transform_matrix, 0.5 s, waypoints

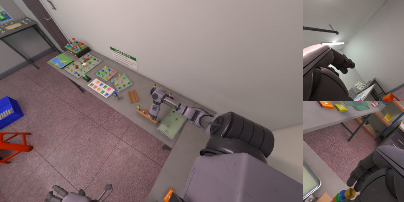R 347 -347 164, 1 0 -100, -22 98 0, 21, tips 15 29 124, 22 65 125, 5 65 125, -11 40 65, -27 38 59. L 443 258 384, 75 26 -61, -59 -17 -79, 96, tips 15 12 123, 26 -105 124, 5 -106 125, -16 -106 122, -40 -102 103. Base. Camera 197 -55 983, 28 -42 -87, -83 -55 0
right matrix: -0.975 -0.221 0.011 0.347 -0.221 0.975 0.002 -0.347 -0.011 -0.001 -1.000 0.164; gripper: 0.021; thumb: 0.015 0.029 0.124; index: 0.022 0.065 0.125; middle: 0.005 0.065 0.125; ring: -0.011 0.040 0.065; little: -0.027 0.038 0.059
left matrix: 0.309 -0.586 0.749 0.443 -0.950 -0.165 0.263 0.258 -0.031 -0.793 -0.608 0.384; gripper: 0.096; thumb: 0.015 0.012 0.123; index: 0.026 -0.105 0.124; middle: 0.005 -0.106 0.125; ring: -0.016 -0.106 0.122; little: -0.040 -0.102 0.103
base: 0.000 0.000 0.000

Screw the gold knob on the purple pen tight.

right matrix: -0.969 -0.247 0.004 0.347 -0.247 0.969 -0.001 -0.347 -0.004 -0.002 -1.000 0.165; gripper: 0.012; thumb: 0.015 0.034 0.124; index: 0.022 0.061 0.125; middle: 0.005 0.060 0.125; ring: -0.012 0.041 0.065
left matrix: 0.308 -0.587 0.749 0.443 -0.951 -0.165 0.262 0.257 -0.030 -0.793 -0.609 0.384
